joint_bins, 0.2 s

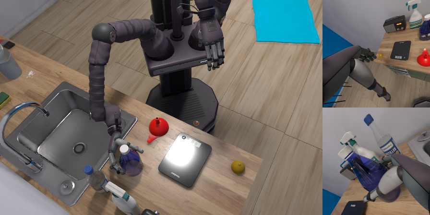R joints 25 38 -16 95 130 50 -75, 720 -403 79, 77 60 -21, 62 -79 0, 98, tips 15 -13 141, 21 100 141, 4 101 141, -12 103 136, -28 105 121. L joints -54 8 -4 104 -45 64 62, 489 -15 362, 0 0 -100, -100 0 0, 114, tips 15 24 137, 21 -109 141, 4 -109 141, -13 -110 136, -28 -111 118. Torso joints 538. Camera 1186 -291 1109, -56 6 -83, 23 97 -9

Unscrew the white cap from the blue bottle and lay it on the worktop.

128 128 128 128 128 128 128 238 128 127 127 128 128 127 128 128 128 128 128 128 128 128 128 128 128 128 128 128 128 128 255 128 128 128 128 128 128 128 128 128 128 128 128 128 128 128 128
